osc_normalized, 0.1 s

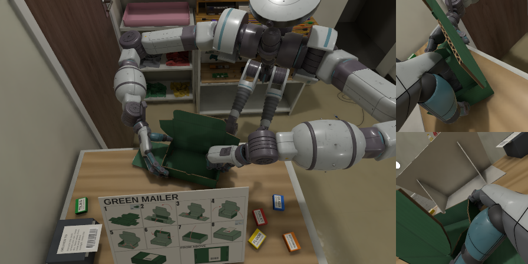R 702 -202 53, -13 93 -34, 99 14 0, 119, tips 22 -14 149, 30 138 147, 6 136 150. L 677 -17 50, -1 -1 -100, -16 99 -1, 0, tips 22 -42 152, 25 -70 152, 9 -55 84. Base. Camera 1091 73 818, -56 -24 -79, -40 91 1

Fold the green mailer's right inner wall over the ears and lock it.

[0.000, 0.000, 0.000, 0.000, 0.000, 0.000, -0.95, 0.000, 0.000, 0.000, 0.000, 0.000, 0.000, 0.000, 0.000, 0.000, 0.005, -0.002, -0.022, 0.000, 0.000, 0.000, 1.00, -0.001, -0.008, -0.007, 0.001, 0.010, -0.001, 0.000, 0.000, 0.000, 0.000, 0.000, 0.000]
